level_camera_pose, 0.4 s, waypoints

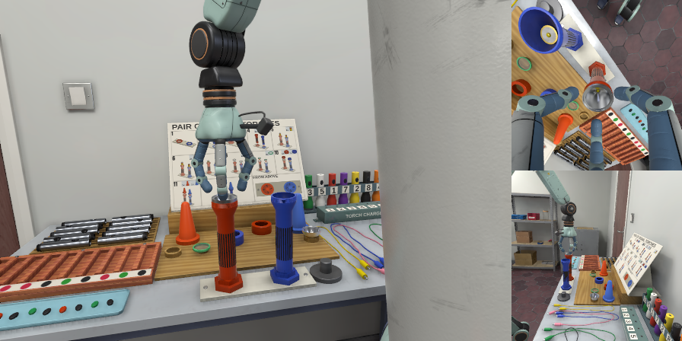R -64 142 562, 0 100 0, -84 0 -54, 57, tips 0 -37 147, 31 18 146, -32 18 146. Base. Camera 351, -1 19 98, 100 3 0
R484535391500600500416500446057t500500500i500500500m500500500 B500500500

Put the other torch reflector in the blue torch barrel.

R492535404500600500419500442057i500499500
